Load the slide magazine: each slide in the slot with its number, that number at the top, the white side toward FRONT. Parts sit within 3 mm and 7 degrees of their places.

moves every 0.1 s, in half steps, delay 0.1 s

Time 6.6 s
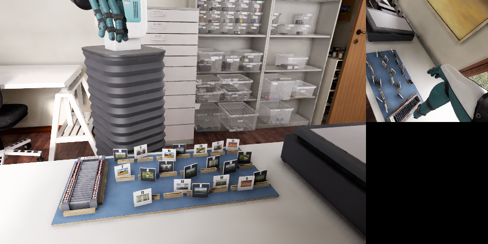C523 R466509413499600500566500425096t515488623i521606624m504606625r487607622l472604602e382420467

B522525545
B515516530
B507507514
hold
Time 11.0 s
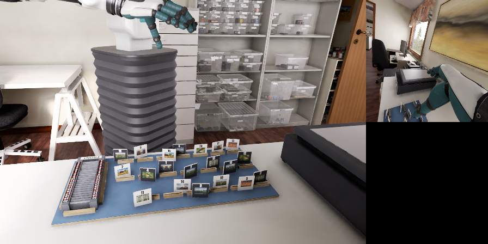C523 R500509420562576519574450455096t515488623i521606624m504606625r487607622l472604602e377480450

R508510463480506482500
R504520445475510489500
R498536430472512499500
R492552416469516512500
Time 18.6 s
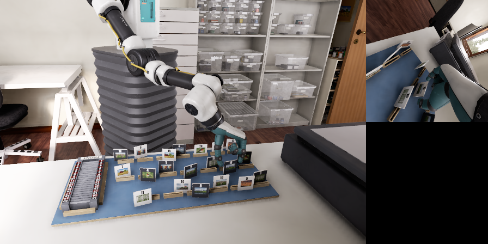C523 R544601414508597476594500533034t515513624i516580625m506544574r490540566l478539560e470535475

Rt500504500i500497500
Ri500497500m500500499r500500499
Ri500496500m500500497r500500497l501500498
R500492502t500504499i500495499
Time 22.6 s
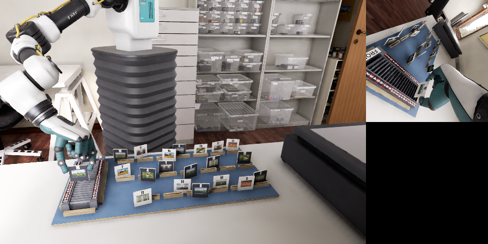C523 R440587383505597474598500519028t514517624i515575625m506544568r490541561l479540555e383517458

R504536504
R502536502
R500536504
R502532504
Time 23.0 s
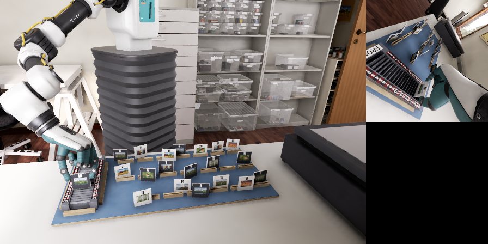C523 R440594383505597475598499519028t514517624i515575625m506544568r490541561l479540555e388523459

R500524504
R502512502
hold
R500498502
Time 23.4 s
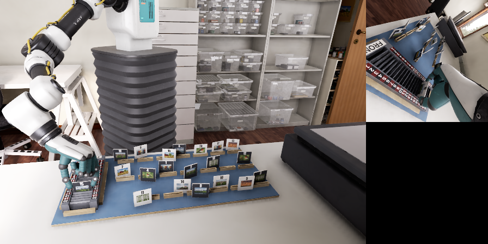C523 R440600383505597475598499519028t514517624i515575625m506544568r490541561l479540555e392527460

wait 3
Rt501502500i501498500
R500494502t500501500i500499500
R500490502t500498500i500502500
R500486502t500496500i500504500
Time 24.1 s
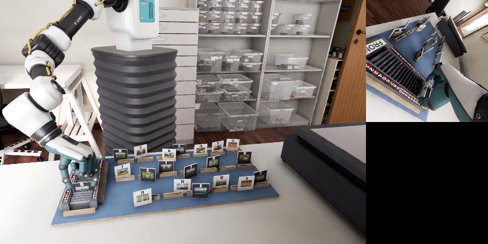C523 R440600383505597475598499519028t514516624i515575626m506544568r490541561l479540555e392527460

R500472502t500495500i500505500
R509460507t500497500i500504500m500500501r500500501l500500501
R547462523496498500500m500500503r500500502l500500502
R591472542494494499500t501500500m500500505r500499503
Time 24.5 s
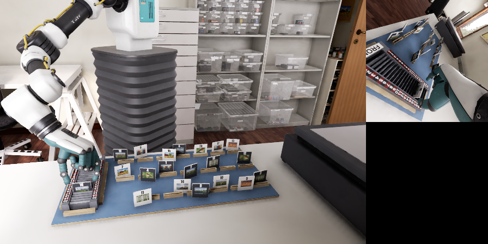C523 R441594384505597475598500519035t514512624i515581626m506544568r490541561l478540556e389524459

R617484553492492499500r500499503l500500502
R623490554490492497500m500500503r500500502
R623494554490494497500r500500502
R625494554492492497500l500499501
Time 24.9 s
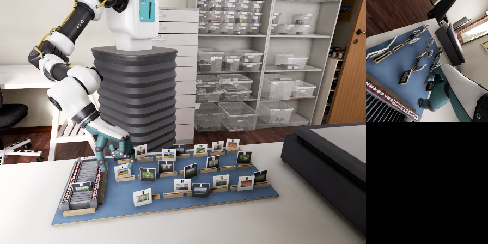C523 R465592394508595469597500524035t515512624i515581626m506544573r490540565l478540558e393533464

R623496554492492497500m500500501
R621496552492492497500
R621498554492492497500l501500501
R621498554490492497500
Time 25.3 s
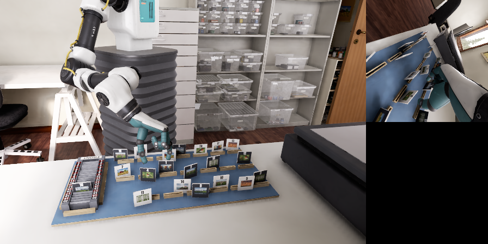C523 R491591404512593464595500530035t515512624i515581626m506544574r490540566l478539559e411547473

R621498554490492497500
R619496553492492497500
R615498551492494497500
R602500547492494499500
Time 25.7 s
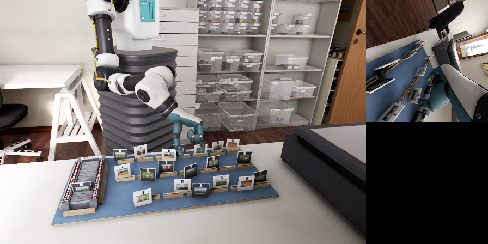C523 R516591415516590459594500535035t515512624i515581626m506544574r490540566l479539560e436554484

R577504535494496499500
R547508521496496498500
R521510508
R510504499
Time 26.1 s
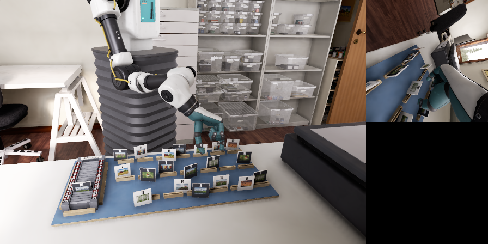C523 R531593421518588457592500538035t515512624i515581626m506544574r490540566l479539560e451553491

R504502498
R504500500
hold
hold
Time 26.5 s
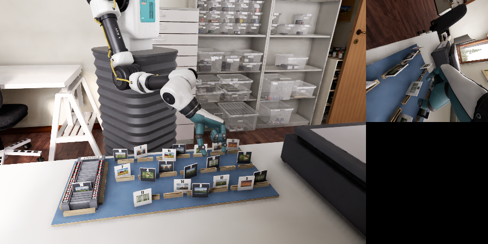C523 R532594420518588457592500538035t515512624i515581626m506544574r490540566l479539560e452553491

hold
R498512502
R498528504
R498530504
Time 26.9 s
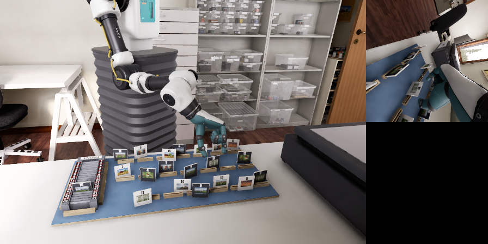C523 R532596420518588457592500538035t515512624i515581626m506544574r490540566l479539560e452553491

R500522504t500505500i500495500
R500510502
Rt500505500i500495500
Rt500500499i500499500
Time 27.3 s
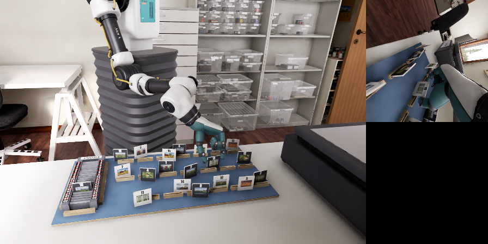C523 R532601420518588457592500538029t515516624i515577626m506544574r490540566l479539560e452553491

Rt500504499i500495499m500500499r500500499l500500499
Rm500500497r500500497l500500497
R498494502t500504500
R498478502i501496500m500500497r500500497
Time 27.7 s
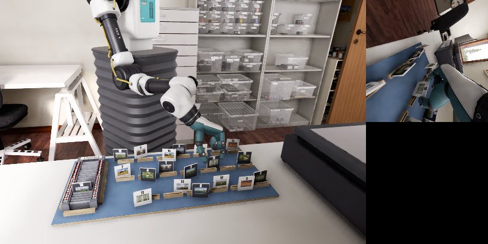C523 R532601420518588457592500538028t515517624i515575625m506544572r490540564l479540558e452553491

R498458502t500504500m500500497r500501498l500500498
R492434499500502500500m500500497
R477422493
R441438475500504500500
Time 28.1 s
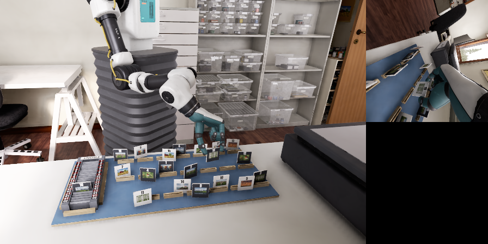C523 R530591420518588456593500537028t515517624i515575625m506544569r490541562l479540556e452553491

R406466456500506500500
R385486447500508500500
R381494445500508500500
R381496447500506500500
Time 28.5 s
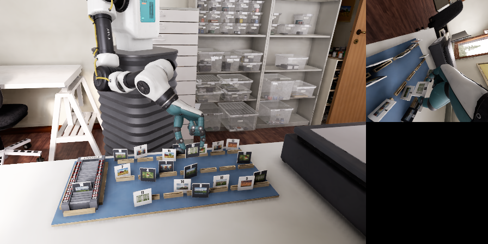C523 R511585410516588456594500533028t515517624i515575625m506544568r490541562l479540555e436554483

R383496447500506500500
R383496447500508500500
R383496445500508500500
R381496445500508500500
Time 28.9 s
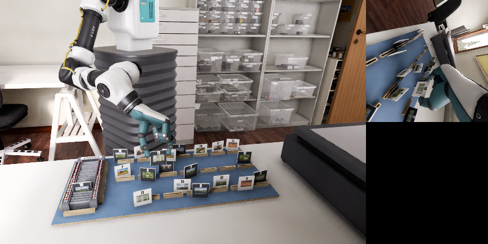C523 R486585399513588455596500528028t515517624i515575625m506544568r490541562l479540555e410547473

R383498447500508500500
R381498445500508500500
R381496445500506500500
R389496448500506500500
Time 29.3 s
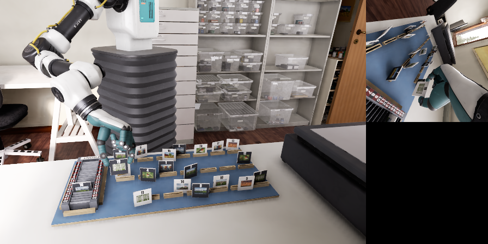C523 R461585387511588455597500523028t515517624i515575625m506544568r490541562l479540555e388530465

R402498455500506500500
R426500466500506502500
R453500479
R481502490
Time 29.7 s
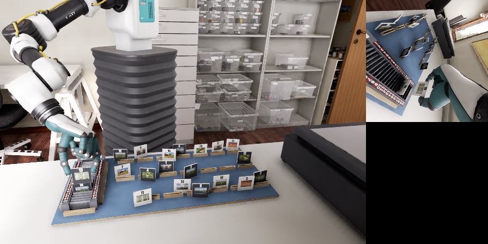C523 R442585378509588454598500519028t515517624i515575625m506544568r490541562l479540555e379516460

R497504494
R506504499
R506500499
hold
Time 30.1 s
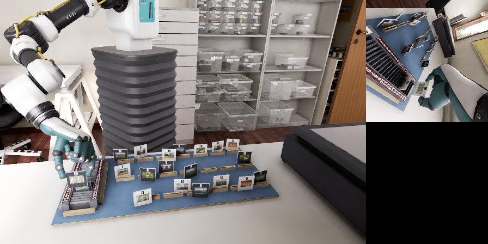C523 R441587377509589454598500519028t515517624i515575625m506544568r490541562l479540555e380517460

R502498502
hold
hold
Rt501504500r500501499l500501499
hold
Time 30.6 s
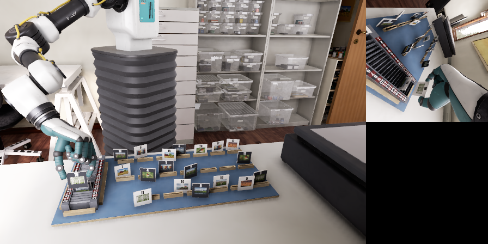C523 R441587377509589454598500519028t515517624i515575625m506544568r490541562l479540555e381518460

hold
R502494502
hold
hold
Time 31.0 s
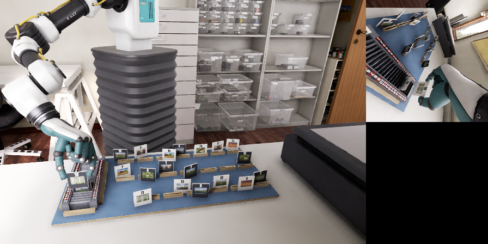C523 R441587376509589454598500519028t516517624i515575625m506544568r490542561l478541555e381518460

hold
R502512502
R502528502
R502538504
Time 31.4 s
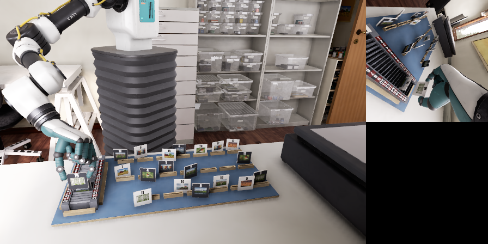C523 R442589376509589454598500519028t516517624i515575625m506544568r490542561l478541555e382519460

R500536504
R500534504
R500532504
R502522502
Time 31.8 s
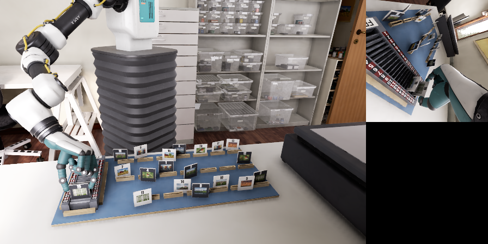C523 R442597376509589454598500519028t516517624i515575625m506544568r490542561l478541555e386525461

R500512502
R500504502
hold
hold
